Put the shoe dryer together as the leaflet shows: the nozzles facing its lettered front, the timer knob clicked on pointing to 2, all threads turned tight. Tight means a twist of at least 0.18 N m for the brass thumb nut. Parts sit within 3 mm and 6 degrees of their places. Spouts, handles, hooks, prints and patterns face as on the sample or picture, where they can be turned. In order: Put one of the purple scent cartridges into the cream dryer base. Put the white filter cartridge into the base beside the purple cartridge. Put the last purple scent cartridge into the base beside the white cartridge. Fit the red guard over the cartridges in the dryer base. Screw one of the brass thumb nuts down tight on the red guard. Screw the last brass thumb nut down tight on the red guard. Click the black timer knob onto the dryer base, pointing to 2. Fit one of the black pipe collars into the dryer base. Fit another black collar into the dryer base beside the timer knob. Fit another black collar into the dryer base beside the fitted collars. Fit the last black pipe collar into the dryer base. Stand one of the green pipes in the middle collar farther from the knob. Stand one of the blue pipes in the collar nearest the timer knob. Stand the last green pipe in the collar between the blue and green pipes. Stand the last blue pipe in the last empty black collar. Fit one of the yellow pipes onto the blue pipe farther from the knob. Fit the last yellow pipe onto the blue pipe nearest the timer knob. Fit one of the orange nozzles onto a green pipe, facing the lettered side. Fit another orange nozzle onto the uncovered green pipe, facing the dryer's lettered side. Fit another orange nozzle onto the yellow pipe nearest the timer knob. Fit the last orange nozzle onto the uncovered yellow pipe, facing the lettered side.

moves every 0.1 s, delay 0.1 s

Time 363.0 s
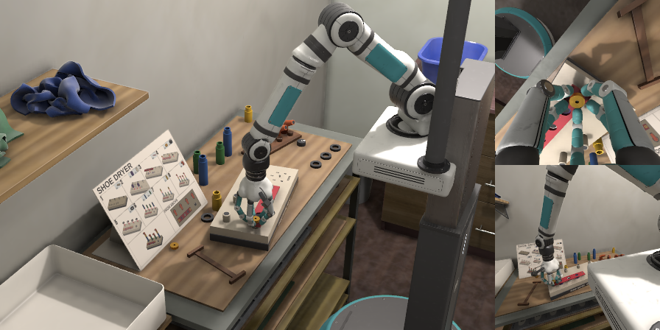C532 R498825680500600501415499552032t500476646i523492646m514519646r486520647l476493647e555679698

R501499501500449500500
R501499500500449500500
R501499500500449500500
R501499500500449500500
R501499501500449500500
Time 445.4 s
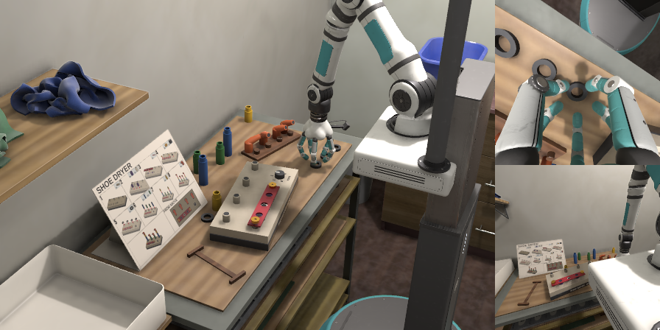C532 R555838789500600500421500439051t500466646i532490647m520527647r480527647l469490647e576678764

R501515499t500504500i495502500m497496500r503496500l505502500
R501509499t500504500i495502500m497496500r503496500l506502500
R501503500t500504500i494502500m497496500r503496500l506502500
Rt500504501i499500500m497496500r503496500l501500500
Rt500504500m497495500r503496500
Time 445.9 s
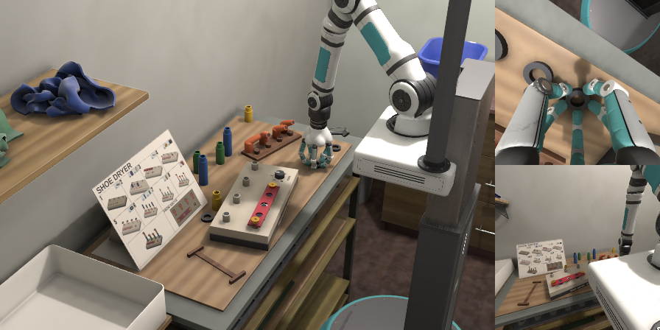C532 R555844789500600500421500439038t500473646i526492647m516521647r484522647l475492648e573683768

Rt500505500m500500499r500500499
Rt500503498i493502497m497496497r503496497l507502497
R501500500t500506497i488504495m493492495r506492495l513504495
R500494499t500509495i484505493m490487493r509487493l517505492
R498486497l516505493
R490476492
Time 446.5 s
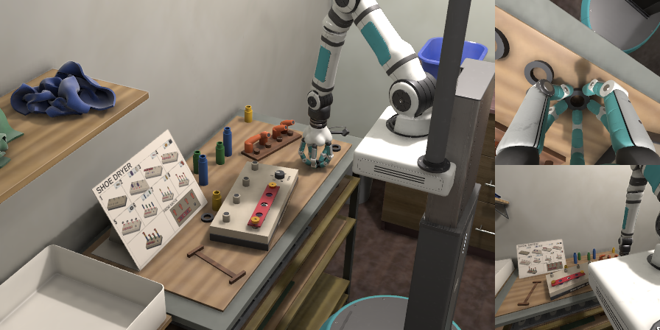C532 R554842789500600500421500439034t500475646i525493647m514520646r485520646l476493647e573682767

R481470486t500509496r509489494
R471472480
R464477476
R461482473
R461484471
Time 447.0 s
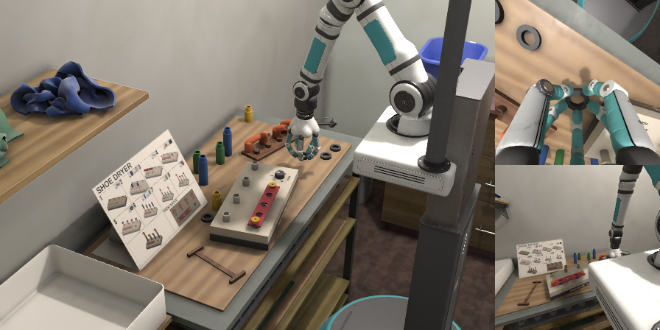C532 R539828779500600501421500439033t500475646i525493647m515520646r485520646l476493647e572673754

R463486469499500500500
R464487467
R465488465
R465488465
R465488466
